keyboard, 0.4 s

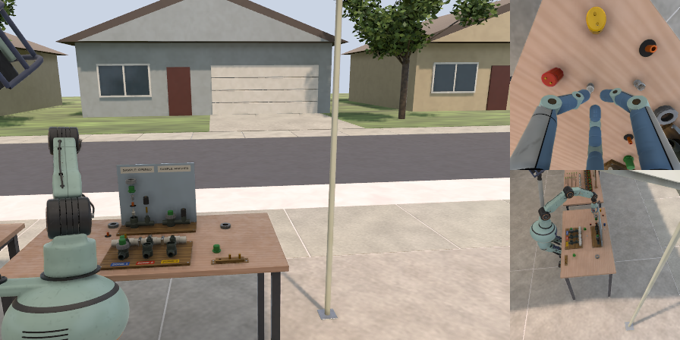R -846 629 1692, 0 100 0, 97 0 25, 19, tips 0 -17 147, 15 9 146, -15 9 146. Base. Camera 685, 0 23 97, 100 1 0

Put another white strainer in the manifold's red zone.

> a5 f11 s5
